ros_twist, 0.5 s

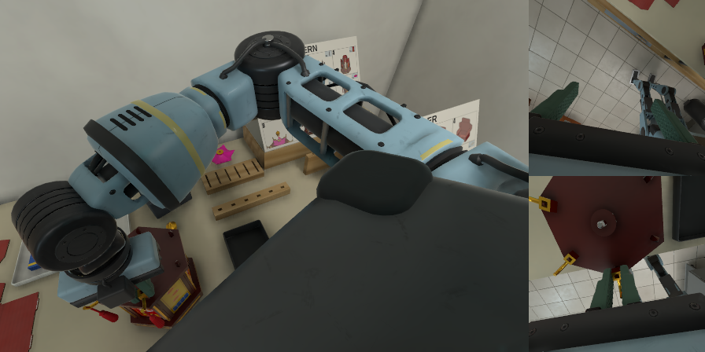R 366 -9 971, 1 0 -100, -34 -94 0, 13. L 279 403 1147, 0 0 -100, 0 -100 0, 110. Base. Head -45 46. Camera 125 -57 1394, 49 -49 -72, -71 -71 0

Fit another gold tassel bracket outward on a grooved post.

right_twist: {linear: {x: 0.000, y: 0.000, z: -0.025}, angular: {x: 0.00, y: 0.00, z: 0.00}}
right_gripper: {position: 0.009}
left_twist: {linear: {x: 0.000, y: 0.000, z: 0.000}, angular: {x: 0.00, y: 0.00, z: 0.00}}
left_gripper: {position: 0.110}
cmd_vel: {linear: {x: 0.000, y: 0.000}, angular: {z: 0.000}}
head: {pan: 0.00, tilt: 0.00}
